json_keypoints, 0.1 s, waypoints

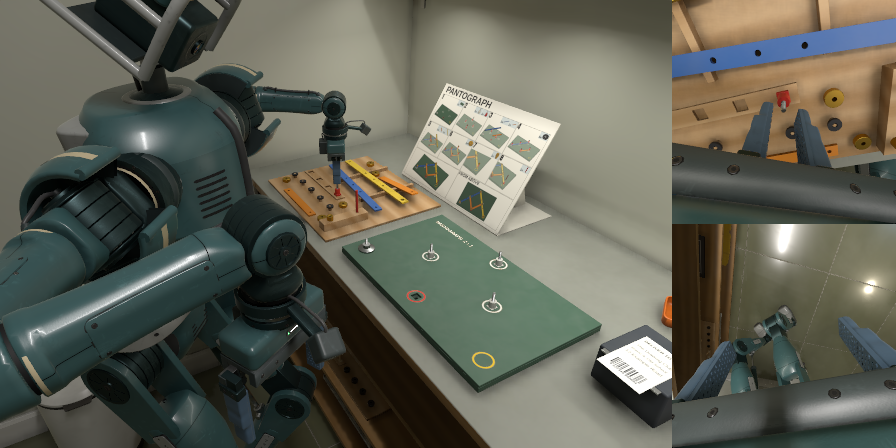R 311 -313 231, -1 0 -100, -38 -92 0, 110. L 173 559 71, 0 0 -100, 24 -97 0, 25. Base. Camera 466 -663 676, -20 83 -52, 97 22 -3
{"right": {"points": [311.6, -312.6, 350.7, 335.9, -252.5, 230.6, 286.0, -372.6, 230.8]}, "left": {"points": [172.4, 559.1, 190.8, 177.9, 537.8, 70.7, 167.2, 581.1, 70.8]}, "base": [0.0, 0.0, 0.000]}

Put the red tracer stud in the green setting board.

{"right": {"points": [311.8, -313.0, 350.5, 336.0, -252.9, 230.3, 286.2, -372.9, 230.6]}, "left": {"points": [171.9, 557.8, 183.2, 177.5, 536.7, 63.2, 166.9, 580.0, 63.3]}, "base": [-0.1, -0.1, 0.000]}
